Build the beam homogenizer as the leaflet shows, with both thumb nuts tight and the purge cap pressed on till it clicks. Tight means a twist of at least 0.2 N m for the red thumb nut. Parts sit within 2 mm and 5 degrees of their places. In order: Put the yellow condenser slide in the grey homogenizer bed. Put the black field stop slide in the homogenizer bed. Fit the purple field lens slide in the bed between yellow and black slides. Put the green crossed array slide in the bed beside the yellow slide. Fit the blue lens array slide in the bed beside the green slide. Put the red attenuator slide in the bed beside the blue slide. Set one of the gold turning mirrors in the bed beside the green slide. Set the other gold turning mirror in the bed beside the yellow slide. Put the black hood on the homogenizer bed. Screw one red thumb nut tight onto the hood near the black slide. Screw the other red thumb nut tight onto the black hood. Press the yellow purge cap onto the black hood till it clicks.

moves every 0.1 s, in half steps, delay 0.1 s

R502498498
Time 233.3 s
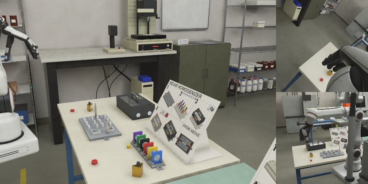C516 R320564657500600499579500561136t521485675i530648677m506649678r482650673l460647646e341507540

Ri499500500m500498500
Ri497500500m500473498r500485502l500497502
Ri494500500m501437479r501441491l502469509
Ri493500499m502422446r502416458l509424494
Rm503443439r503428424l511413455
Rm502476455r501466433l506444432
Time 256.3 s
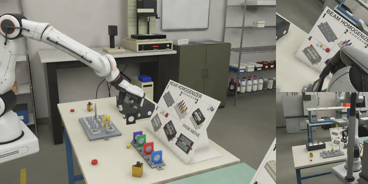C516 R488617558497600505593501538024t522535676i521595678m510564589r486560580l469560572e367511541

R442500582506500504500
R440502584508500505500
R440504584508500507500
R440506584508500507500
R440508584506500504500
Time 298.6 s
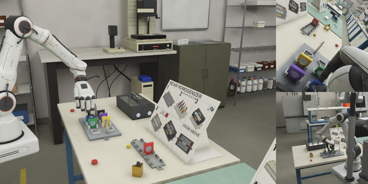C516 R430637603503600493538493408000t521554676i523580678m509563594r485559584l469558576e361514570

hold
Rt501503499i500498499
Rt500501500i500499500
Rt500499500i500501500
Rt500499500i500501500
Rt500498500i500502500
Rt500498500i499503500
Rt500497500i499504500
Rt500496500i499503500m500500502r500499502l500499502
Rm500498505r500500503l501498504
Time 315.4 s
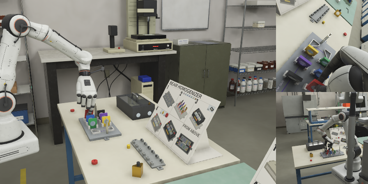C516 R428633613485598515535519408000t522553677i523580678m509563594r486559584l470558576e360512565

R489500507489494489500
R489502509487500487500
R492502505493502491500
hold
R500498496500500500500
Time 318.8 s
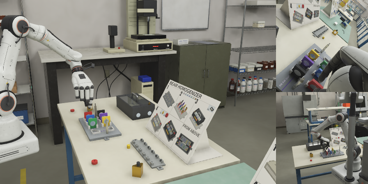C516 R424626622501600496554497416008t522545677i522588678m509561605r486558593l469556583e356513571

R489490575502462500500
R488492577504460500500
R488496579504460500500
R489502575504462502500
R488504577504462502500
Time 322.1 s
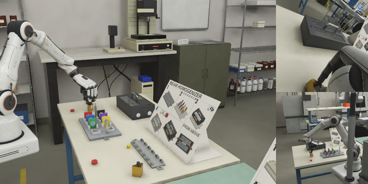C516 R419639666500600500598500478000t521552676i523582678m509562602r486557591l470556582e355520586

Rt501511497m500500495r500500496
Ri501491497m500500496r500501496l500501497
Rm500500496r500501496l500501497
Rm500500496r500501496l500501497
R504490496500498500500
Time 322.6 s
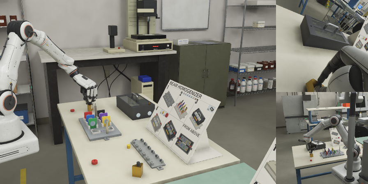C516 R419639666500600500598500478000t521552676i523582677m509562596r486557586l470558577e355520586

R510470495500494498500m500501496r499501497l500501497
R525452486500486498500
R548442473500474498500
R563444458500468496500m500501498r500502498
R566448445502466496500
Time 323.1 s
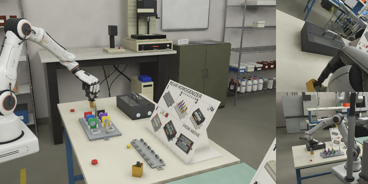C516 R423632665500600500599499486000t521552676i523582677m510563590r486558581l469559573e355516579

R561456434502464496500
R555458426502464494500r499502499
R546462417502464494500
R538468411500464494500
R530474416500468496500
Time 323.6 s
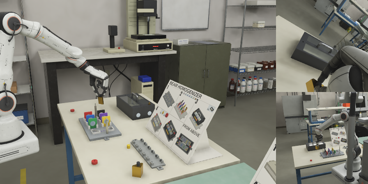C516 R441619646504600502597496524000t521552676i523582677m510564589r485561579l469559573e352509559

R519482431502474498500
R512486439502478498500
R510488443500482498500
R508490448500484498500
R505492452500484498500
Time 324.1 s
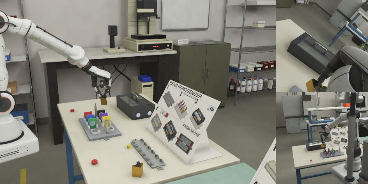C516 R446615629505600504589493546000t521552676i523582677m510564589r485561579l469559573e344507546

R503494454500484498500
R503494456500484500500
R501496454500484500500
R501496454500484500500
R499498452500484498500
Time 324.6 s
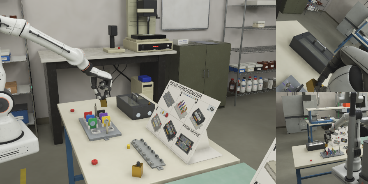C516 R447613615506600505580492560000t521552676i523582677m510564589r485561579l469559573e339506542

R498500450502484498500
R498500450502482500500
R496504440500480500500
R493506427500476500500
R488510419500472500500
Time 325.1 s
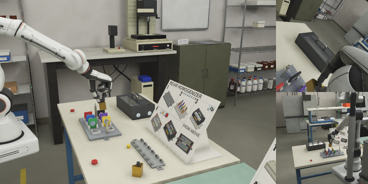C516 R447613604506599508570490571000t521552676i523582677m510564589r485561579l469559573e336507541

R484520409502468500500
R481532404502468500500
R480548412500468500500
R481558432500472502500
R489556461500482504500
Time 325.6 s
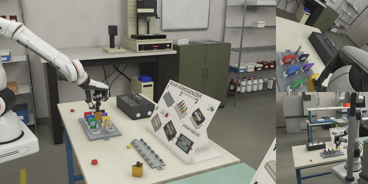C516 R442620579507599513545486588000t521552676i523582677m510564589r485561579l469559573e341506542

R495544486498490504500
R496524498
hold
hold
hold
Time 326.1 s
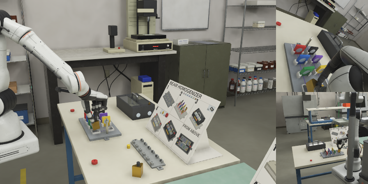C516 R441630574504599513537486592000t521552676i523582677m510564589r485561579l469559573e350507541

hold
hold
R500500500500498500500
hold
hold
R498500502
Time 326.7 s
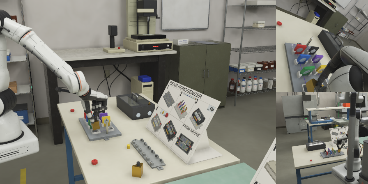C516 R441630574504599513536486592000t521552676i523582677m510564589r485561579l469559573e350507541

R498504504496502500500
R498510506494504502500
R498510504
R498508500
R498504500
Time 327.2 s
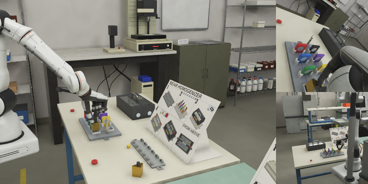C516 R440632575503599510538489592000t521552676i523582677m510564589r485561579l469559573e350507542

R498504500
R498502498
R496502494
R496502496498500500500
R498502500496500502500
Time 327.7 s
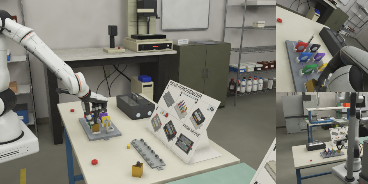C516 R440633574503599510538489592000t521552676i523582677m510564589r485561579l469559573e351507542

R502502504494500504500
R504502506492500503500
R503502508490500503500
R503502510488500503500
hold
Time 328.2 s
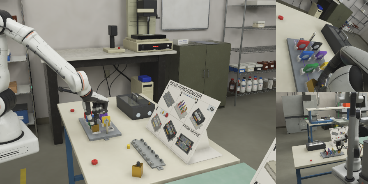C516 R440634575501600505538495592000t521552676i523582677m510564589r485561579l469559573e352507542

hold
hold
hold
R500500502498500500500
R500504504494502500500
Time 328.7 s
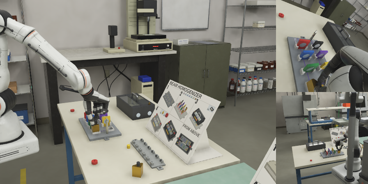C516 R441635575500600500538500592000t521552676i523582677m510564589r485561579l469559573e352507542

hold
R500500502
hold
hold
R498500500500500500500t500508498i501493498
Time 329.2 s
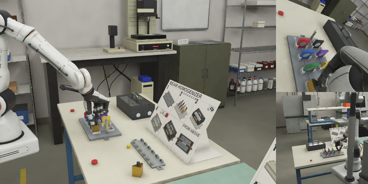C516 R441635576500600497539503592000t521552676i523582677m510564589r485561579l469559573e351507543

Rt500503499i500498499
Rt500499500i500501500
Rt500498500i500501500
Rt500498500i500502500
Rt500497500i499502500
Rt500497500i499503500
Rt501496500i500502500
Ri500500499
Ri500499500r501500500l499500500
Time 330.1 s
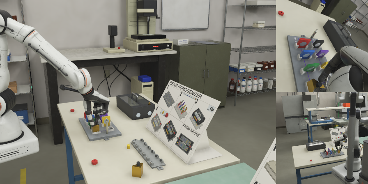C516 R441635576500600497539503592006t521547676i522586678m510564589r485561579l469559573e351507543

R500496500
R500478498
R502460494500502500500t500499500m500499503r500499502l501500502
R512456479500510500500i500501500m500500506r499498506l502498505
R525464458500520500500m500499506r499498505l502497507
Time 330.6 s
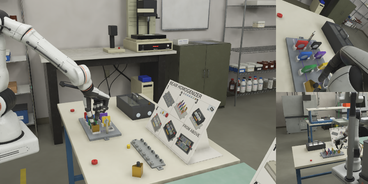C516 R441631575500600497540502592007t522546676i522586678m510563589r486561580l468559573e348507543

R541472435500530502500i500502500m499499510r500498509l501499504
R552480419500534502500m499500507l501497505
R556486412500536500500m499501506r500499507l501498504
R554492412500538498500m500500503r500500503l501498504
R554494412498538498500m500500503r500500503
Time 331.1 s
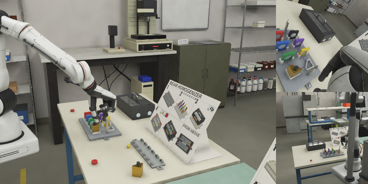C516 R452624558498600499563502578008t521545676i522588678m509562600r486558591l470555581e349507541

R554494414498536498500m500500503l500501502
R554498414498536498500m500500503
R554500414498536498500
R554500414498536498500
R554500412496538498500
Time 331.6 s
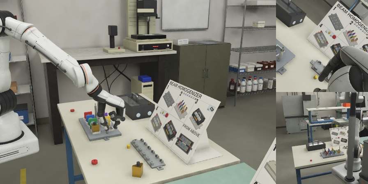C516 R469623531498600501588501548008t521545676i522588678m509562605r486558594l470555585e356508537

R552502414496538498500
R554502414498538498500
R554504414498536498500
R554506416496536498500
R554510414496538498500
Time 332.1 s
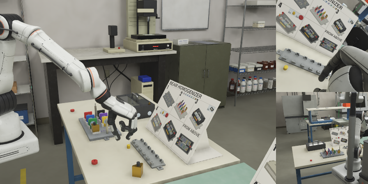C516 R484624507498600502599502515008t521545676i522588678m509562605r486558594l470555585e367512531

R554512416496536496500
R552516419496536496500
R547522429496534498500
R531530452496524498500
R516532475496512496500
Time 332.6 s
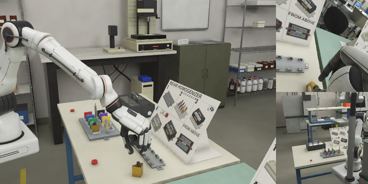C516 R498629486498600502598502482008t521545676i522588678m509562605r486558594l470555585e380518524

R505520492496506496500
hold
hold
hold
hold
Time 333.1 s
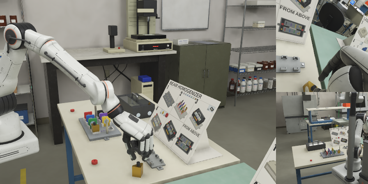C516 R499633483500600500598500478008t521545676i522588678m509562605r486558594l470555585e382520523

hold
R498498504
hold
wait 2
R498510502
R498524502
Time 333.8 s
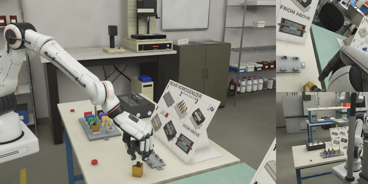C516 R499633484500600500598500478008t521545676i522588678m509562605r486558594l470555585e382520523

R500532502
R500526500
R498514500
hold
R498508502t499499501
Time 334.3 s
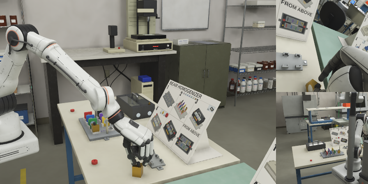C516 R499638484500600500598500478008t522546676i522588678m509562605r486558594l470555585e385521522

hold
R498510502
R496514502
R496520504
hold
R496520504t500497501
